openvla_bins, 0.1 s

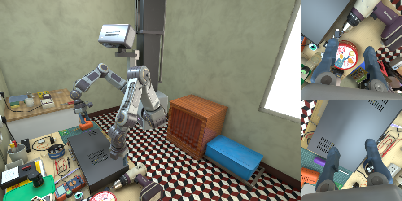R -429 130 1005, 25 94 22, -7 25 -97, 45. L -146 281 727, -6 81 58, 90 30 -32, 45. Base. Camera 758, 4 -92 -38

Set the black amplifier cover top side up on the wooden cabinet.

120 131 141 124 146 124 159 123 132 133 136 108 118 159 128 128 128
